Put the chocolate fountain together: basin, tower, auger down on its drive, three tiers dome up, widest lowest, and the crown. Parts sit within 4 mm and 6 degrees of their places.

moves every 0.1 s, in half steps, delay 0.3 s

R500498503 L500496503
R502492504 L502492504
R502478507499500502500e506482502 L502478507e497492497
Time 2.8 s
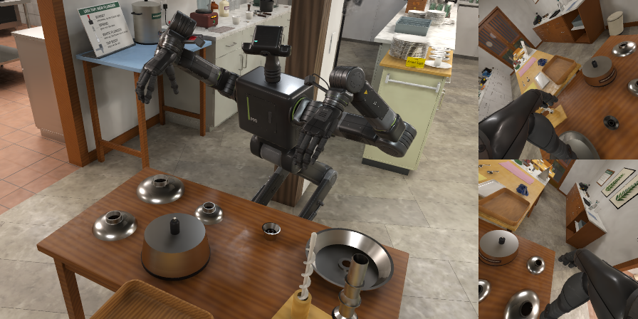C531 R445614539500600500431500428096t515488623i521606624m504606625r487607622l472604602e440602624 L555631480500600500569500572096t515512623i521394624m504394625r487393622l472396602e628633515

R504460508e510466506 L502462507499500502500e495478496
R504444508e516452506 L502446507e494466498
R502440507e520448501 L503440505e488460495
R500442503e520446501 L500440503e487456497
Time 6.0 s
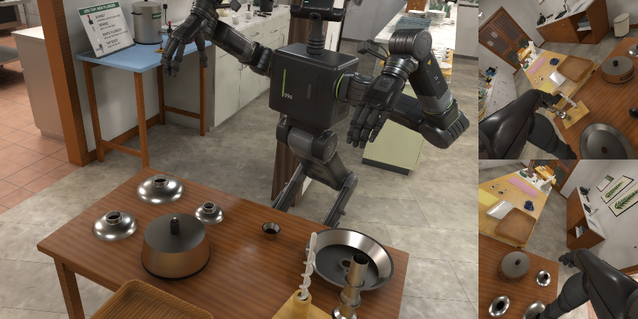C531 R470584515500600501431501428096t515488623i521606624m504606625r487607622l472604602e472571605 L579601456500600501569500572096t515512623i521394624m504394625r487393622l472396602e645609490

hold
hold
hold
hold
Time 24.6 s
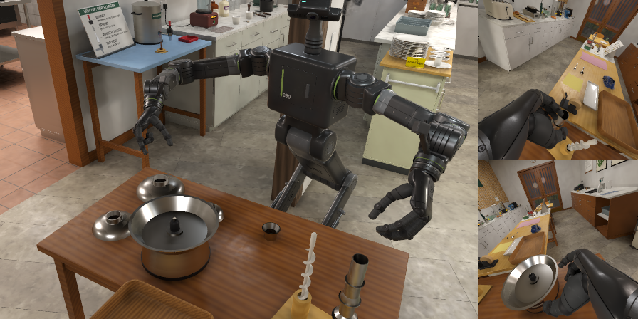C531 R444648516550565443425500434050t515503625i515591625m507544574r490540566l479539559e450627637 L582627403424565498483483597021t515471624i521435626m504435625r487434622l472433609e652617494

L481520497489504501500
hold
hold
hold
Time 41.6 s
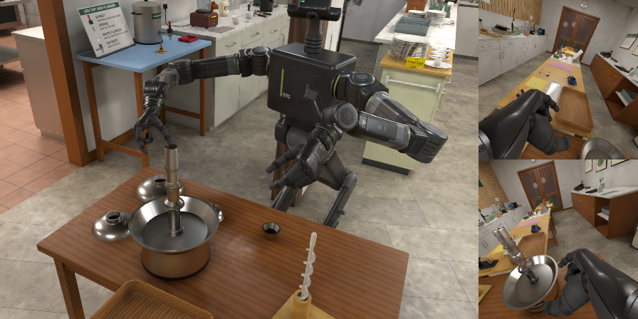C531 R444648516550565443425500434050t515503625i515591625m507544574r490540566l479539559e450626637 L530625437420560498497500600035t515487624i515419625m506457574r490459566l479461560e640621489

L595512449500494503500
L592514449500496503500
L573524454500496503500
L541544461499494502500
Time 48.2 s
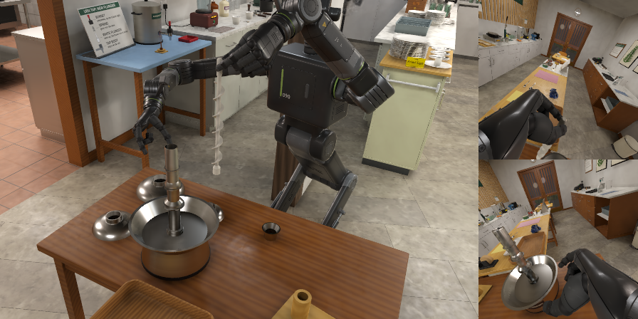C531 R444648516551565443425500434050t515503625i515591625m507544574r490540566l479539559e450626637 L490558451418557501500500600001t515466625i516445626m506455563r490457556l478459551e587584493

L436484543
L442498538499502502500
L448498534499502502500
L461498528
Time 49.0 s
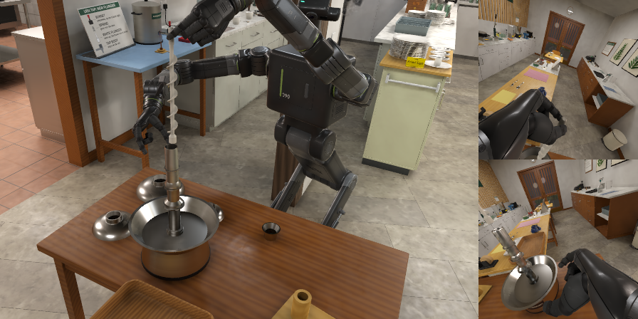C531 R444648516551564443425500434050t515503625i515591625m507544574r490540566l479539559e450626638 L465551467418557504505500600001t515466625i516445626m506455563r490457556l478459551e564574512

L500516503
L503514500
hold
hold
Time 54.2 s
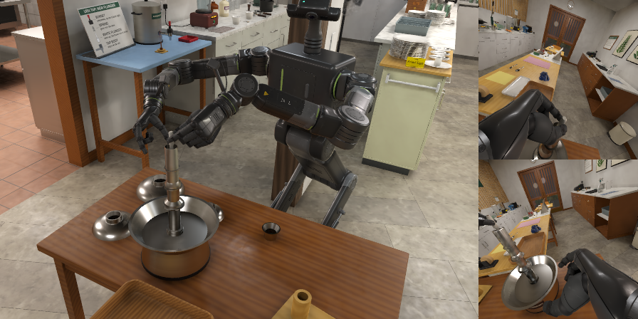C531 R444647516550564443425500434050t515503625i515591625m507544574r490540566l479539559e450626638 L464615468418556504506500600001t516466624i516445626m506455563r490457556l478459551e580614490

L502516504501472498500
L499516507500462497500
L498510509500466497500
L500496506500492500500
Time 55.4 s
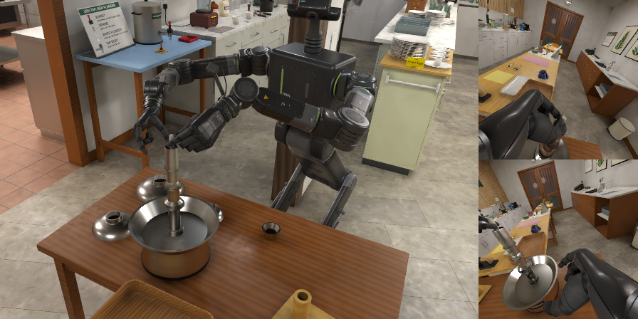C531 R444648516551565443425500434050t515503625i515591625m507544574r490540566l479539559e450626638 L464618467419558512515500599001t515466625i516445626m506455565r490457558l478459553e582615489

L506496502499494502500t501490497i502511496r500500498l500499498
L503500505499486502500t500492498i501507498r500500499l500500499
L502502504500488500500m500500502r500500501l500501501
L502504504500492500500
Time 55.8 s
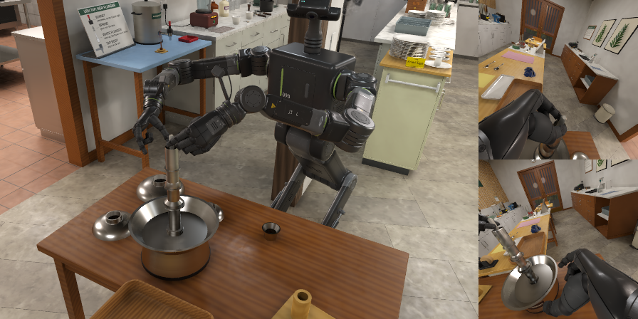C531 R444648516551565443425500434050t515503625i515591625m507544574r490540566l479539559e450626638 L464618467421557522526500596001t515466625i516445626m506455564r490457557l478458552e584615489

L503508503500492500500i501509497r500501502
Lt500491498i501510497
Lt501490497i502510496r499500500
Lt501488496i502511496m500500499r499499499l500499499
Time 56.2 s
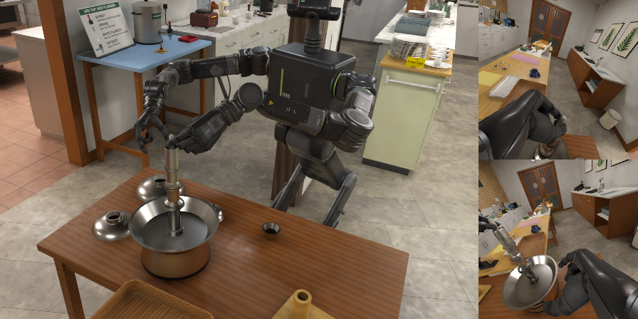C531 R444648516550564443425500434050t515503625i515591625m507544574r490540566l479539559e450626638 L464618468419557516520500598001t515466625i516445627m506455566r490458558l478459553e583616489

Lt501487496i502512496m500500498r500499498
Lt500487496i501513496r500499498l500499498
R501502508 Lt500494498i501507498r500500499l501500500
R496514523 Lt500501500i501500500m500500501r500501501l500501501
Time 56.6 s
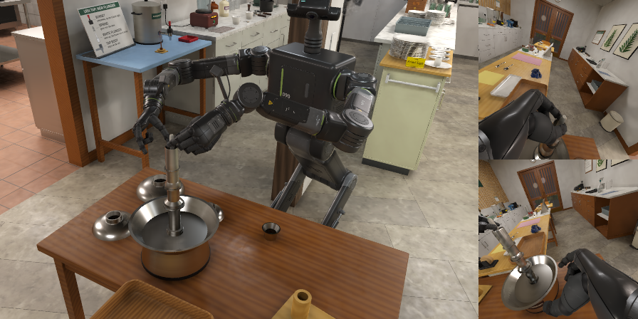C531 R444648516551564443425500434050t515503625i515591625m507544574r490540566l479539559e450626637 L464618468419557515519500598000t516465625i517445626m506455565r490458558l478459552e583616489

R488530545502502501500 Lt500501500i501499500
R482546565502504501500 Lt500501500i500498500r500500501
R481554578502504501500 Lt500502500i500498500m500500501
R480558585503504503500 Lt499503500i499497500
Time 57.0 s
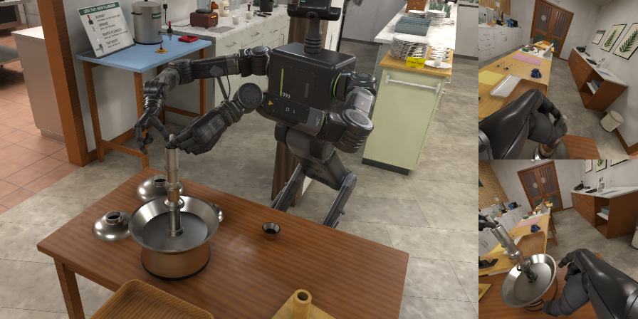C531 R442651520550565443425500434050t515503625i515591625m507544574r490540566l479539559e450627642 L464619467419557515519500598002t516467625i517444627m506455565r490458558l478459552e583616489

R482558584 Lt499509500i498488499m500501504r500500502l501500502
R480560583503502503500 Lt499516499i498480498m500500502r500500503
R480560583503504503500 L513494497t498523499i498477498m500502504r500500504l501502503
R480560583503504503500 L530484499t498526498i499484500m500501504l501502503
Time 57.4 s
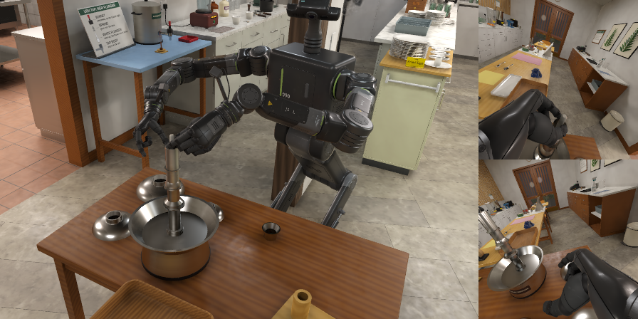C531 R438663537547566442423500437050t515503625i515591625m507544574r490540566l479539559e452630657 L464619468419557515519500598006t516469624i516441626m506456567r490458559l478459553e583616489

R481564581503504503500 L552474500t498522498i500492501m500500505r500500502l501501503
R485566574503502503500 L568470503t500505500m500499504r500500502
R493572555503502503500e511506527 L567494514501502498500t501493501l500500502e560498485
R500576531503504503500 L554534532500504497500t501489502r500501501e554512488
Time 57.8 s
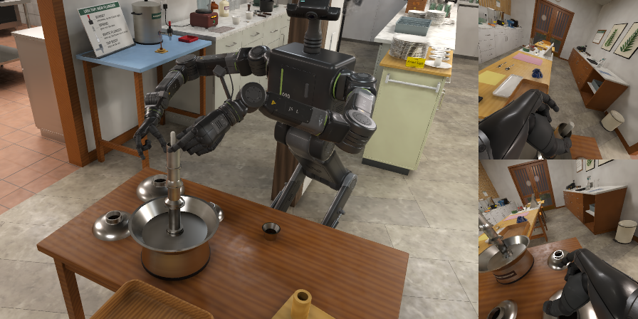C531 R433676554545568442421500439050t515503625i515591625m507544574r490540566l479539559e456631670 L469617467419557515519500598046t514498623i515417625m506457572r490458563l479461557e588616487

R506566508 L537568549500508494500r500501501
R509548495502502501500 L526584556498508493500t500497500r500501501
R508528494 L522588558498508493500r500501501
R505510497 L522590558500508494500r500501501
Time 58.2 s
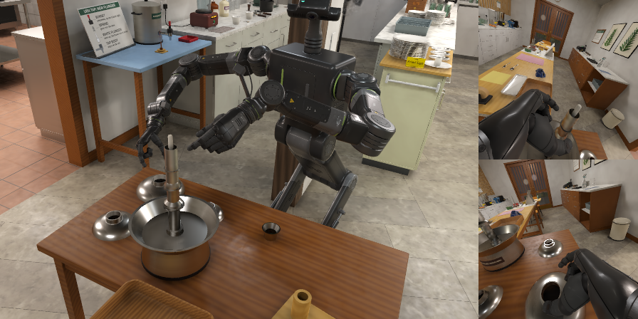C531 R432691561543570443420500440050t515503625i515591625m507544574r490540566l479539559e458633673 L480622473421559517521500598039t515491625i515417626m506456574r490459565l479461559e599618485

L524588559498508496500e520542504
L522588558498508496500e517538504
L522588558500506494500e513538506
L521588556500506494500e511542509
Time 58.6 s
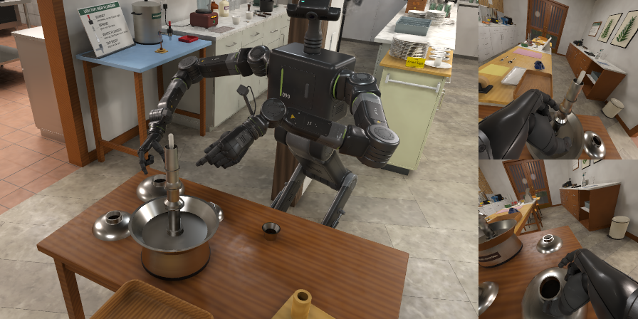C531 R433695560542570443419500441050t515503625i515591625m507544574r490540566l479539559e457635672 L484640485424562520526501597038t515489624i515417626m506456574r490460566l479461559e603627485

L522586558500508494500e508544512
L521590559500508494500e508546512
L522588558498506496500e507546514
L521590559498506496500
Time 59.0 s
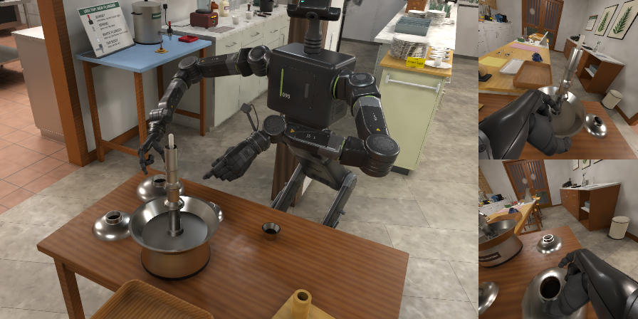C531 R433695560542570443420500441050t515503625i515591625m507544574r490540566l479539559e457635672 L488659497428565523531500595038t515489624i515417626m506456574r490460566l479461559e606636487

L519590555498508493500
L513592553498508493500
L504588545498506496500e492544522
L494582535498506496500e486536520
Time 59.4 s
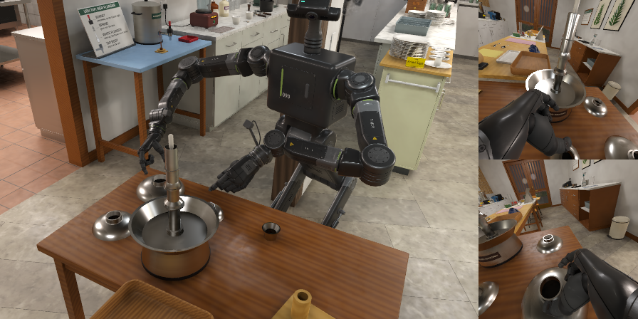C531 R433695560542570443420500441050t515503625i515591625m507544574r490540566l479539559e457635672 L492677509432568526535500594038t515489624i515417626m506456574r490460566l479461559e607645490

L489566522500506497500
L490550512500504497500
L493526505
L499510502
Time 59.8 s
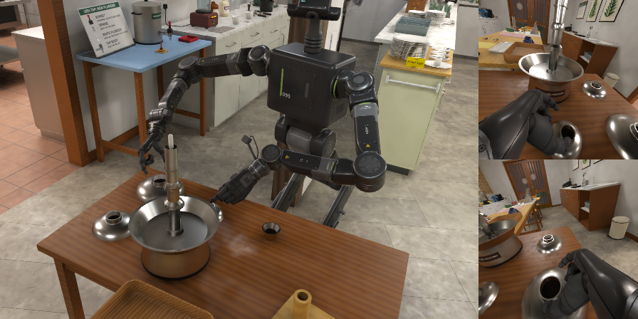C531 R433695560542570443420500441050t515503625i515591625m507544574r490540566l479539559e457635672 L491694516435571528539500592038t515489624i515417626m506456574r490460566l479461559e604654495

hold
hold
hold
hold
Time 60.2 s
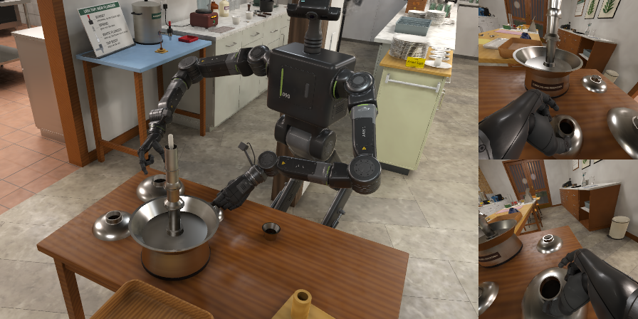C531 R433695560542570443420500441050t515503625i515591625m507544574r490540566l479539559e457635672 L490698517436571528540500592038t515489624i515417626m506456574r490460566l479461559e603656496

hold
R504498498 L501498498
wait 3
R508510494
R510524488
R513536485
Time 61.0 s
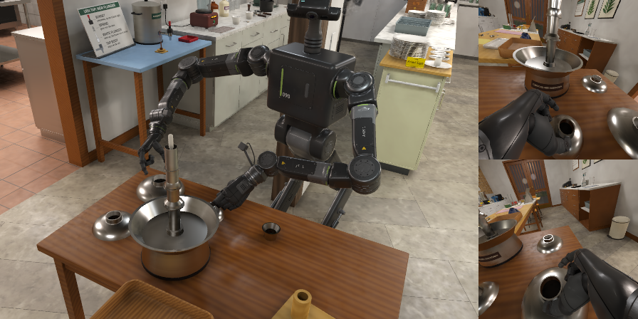C531 R433695560542570443420500441050t515503625i515591625m507544574r490540566l479539559e457635671 L490698517436571528540500592038t515489624i515417626m506456574r490460566l479461559e603656496

R512536486
R512528489502502501500
R509518492
R505508494
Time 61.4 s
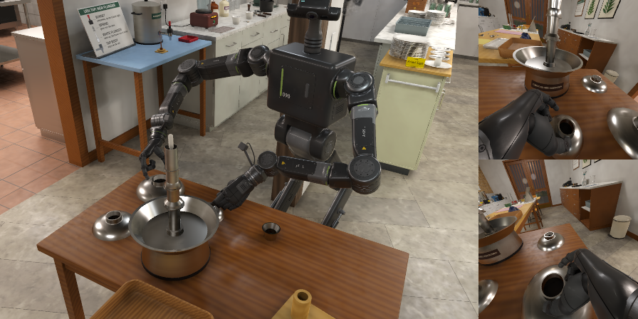C531 R435701557542570443420500441050t515503625i515591625m507544574r490540566l479539559e457639668 L490698517436571528540500592038t515489624i515417626m506456574r490460566l479461559e603656496

hold
hold
hold
Rt500504500i500495500
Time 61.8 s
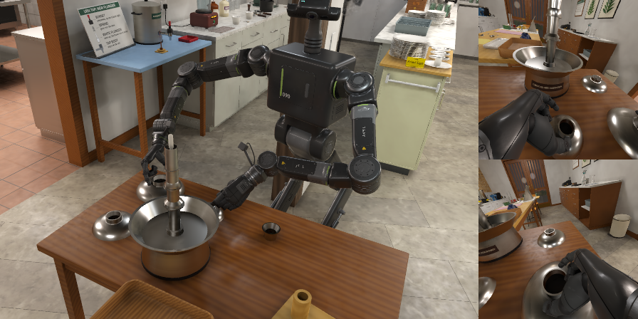C531 R436704556541571443419500441050t515503625i515591625m507544574r490540566l479539559e457640666 L490698517436571528540500592038t515489624i515417626m506456574r490460566l479461559e603656496

hold
Rt500504500i500495500
Rt500504500i500495500
Ri500495500
Rt500503500i500495500
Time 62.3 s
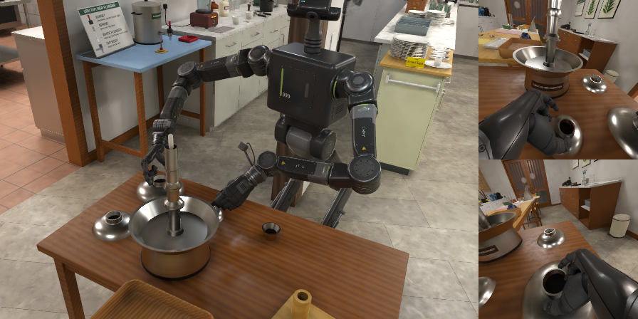C531 R436704556541571443419500441044t515507625i515586625m507544574r490540566l479539559e457640666 L490698517436571528540500592038t515489624i515417626m506456574r490460566l479461559e603656496

Rt500503500i500495500
Rt500503500i499500500
Rt500500499i500499500
Rt500507499i501491499m500500499r500500499l500500499
Rt501515499i502483498m500500497r500500497l500500498
Rt501520498i502479497l501500497
R503486500i502481497m500500497r500500497
R503466500t501522497i502479496m500500497r500500497l501501497
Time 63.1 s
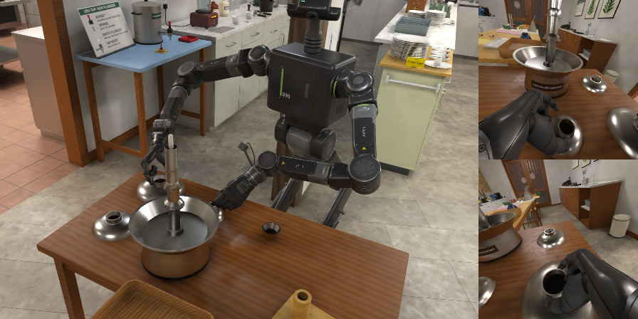C531 R436704556541571443419500441036t515511624i515580625m507544573r490540566l479539559e457640666 L490698517436571528540500592038t515489624i515417626m506456574r490460566l479461559e603656496

R503440497m500500497r500500497
R505420494m500500497r500500497l500500498
R508404481m500500497r500500497l500500498
R513400466500502500500
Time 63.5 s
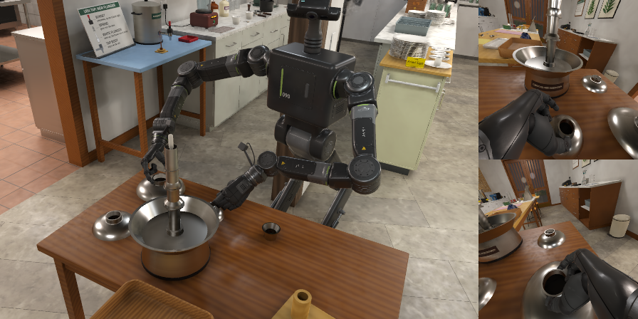C531 R436701556541571443419500441035t514511624i515578625m507544569r490540562l479539555e457637668 L490698517436571528540500592038t515489624i515417626m506456574r490460566l479461559e603656496

R519400453m500500497r500501498l500501498
R521398444500504500500
R520398441
R519398443500504500500t503522497m500501498r499501498l500501499e483478455
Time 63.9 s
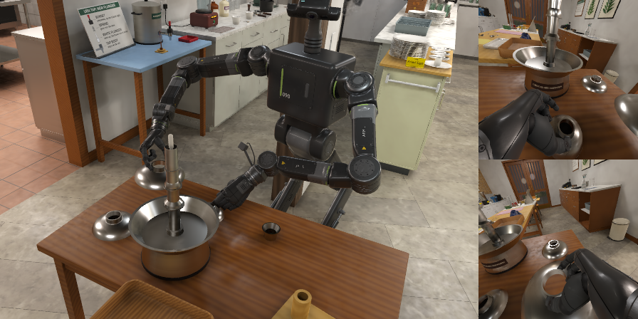C531 R437682551541571442418500442035t514511624i515578625m507544566r491540559l479540553e455633668 L490698517436571528540500592038t515489624i515417626m506456574r490460566l479461559e603656496

R521400444500504500500
R521400444500504500500
R521400444500504500500r500502499l500501500
R521398444
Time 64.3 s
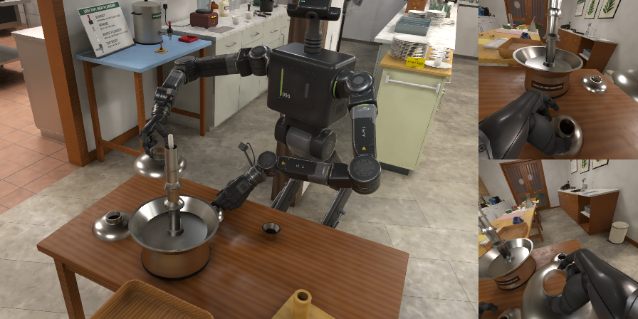C531 R441663540539571442417500444035t515511624i515578625m507545563r490541557l479541551e452629659 L490698517436571528540500592038t515489624i515417626m506456574r490460566l479461559e603656496

R521398444500504500500
R519402446
R521402444499504502500
R521400444499504502500
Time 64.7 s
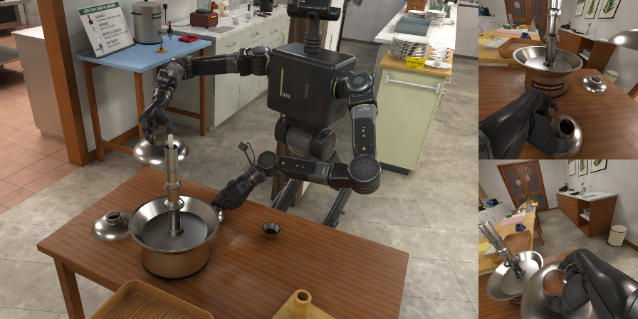C531 R444643528538571441416500446035t515511624i515578625m507545562r490543556l478542551e450624646 L490698517436571528540500592038t515489624i515417626m506456574r490460566l479461559e603656496

R521398444499504502500
R521400444500504500500
R519400443500504500500
R519400443500504500500
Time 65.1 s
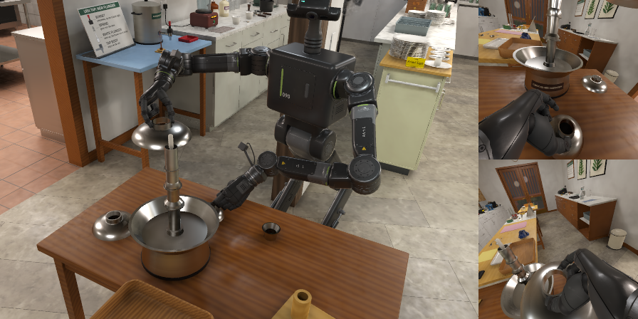C531 R448623517536571439414500449035t515511624i515578625m507545562r490543556l478542551e450615631 L490698517436571528540500592038t515489624i515417626m506456574r490460566l479461559e603656496

R523408438499506502500
R526418428499506502500
R530442415
R531466404500504500500
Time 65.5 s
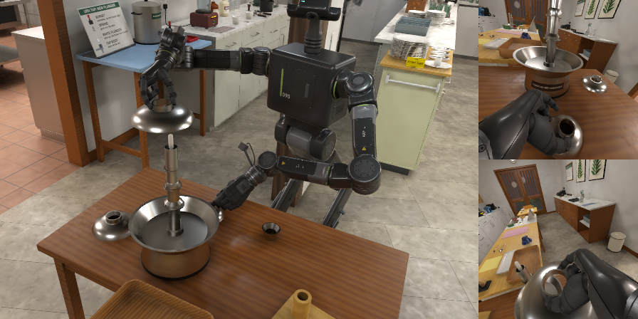C531 R451604505535571439413501451035t515511624i515578625m507545562r490543556l478542551e454604615 L490698516436571528540500592038t515489624i515417626m506456574r490460566l479461559e603656496

R534490398500506500500
R532506399499506502500
R526520413
R519532437499504502500
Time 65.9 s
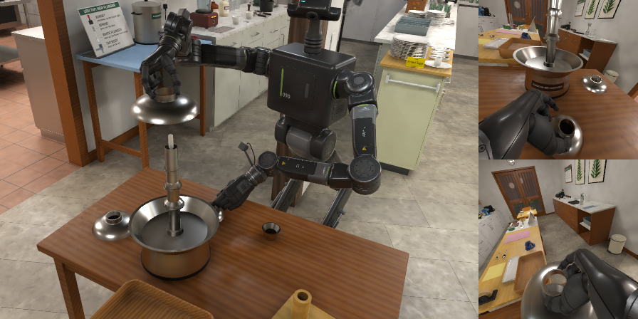C531 R457593486533571438412501453035t515511624i515578625m507545562r490543556l478542551e466595596 L490698516435571528540500592038t515489624i515417626m506456574r490460566l479461559e603656496

R511546465
R503558487
R499562502
R498564506
